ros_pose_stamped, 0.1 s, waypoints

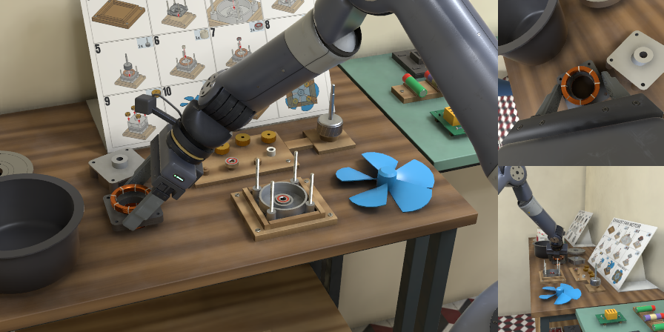R 673 100 26, 47 45 -76, 69 -72 0, 78. Base. Camera -61 797 772, 49 -66 -56, -80 -60 1
pose: {position: {x: 0.6725, y: 0.1001, z: 0.0258}, orientation: {x: -0.871, y: -0.349, z: -0.322, w: 0.128}}
gripper: {position: 0.0779}
base: {forward: 0.0000, left: 0.0000, turn_left: 0.000}

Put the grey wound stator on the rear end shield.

pose: {position: {x: 0.6663, y: 0.0954, z: 0.0537}, orientation: {x: -0.869, y: -0.355, z: -0.321, w: 0.127}}
gripper: {position: 0.0679}
base: {forward: -0.0008, left: -0.0002, turn_left: 0.000}
